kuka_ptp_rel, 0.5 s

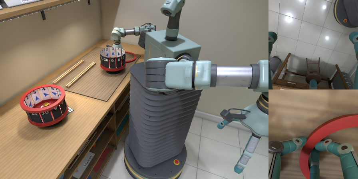R joints 103 129 -109 112 -133 103 -68, 98 -618 24, 0 0 -100, -94 -35 0, 15, tips 0 -23 146, 8 8 141, -9 10 142. L joints 115 22 60 103 -72 -129 2, 164 587 339, 0 0 -100, 0 -100 0, 142, tips 0 82 147, 71 -41 147, -71 -41 147. Torso joints 322. Base. Camera 587 713 759, -36 -71 -61, -90 43 3

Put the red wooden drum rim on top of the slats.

R: PTP_REL {A1 -6.41, A2 -0.31, A3 12.71, A4 1.95, A5 2.92, A6 7.86, A7 -3.13}
R: GRIP(0.6)
L: PTP_REL {A1 -0.13, A2 0.03, A3 0.08, A4 0.11, A5 0.07, A6 0.06, A7 -0.11}
SET_torso({t1 1.0})
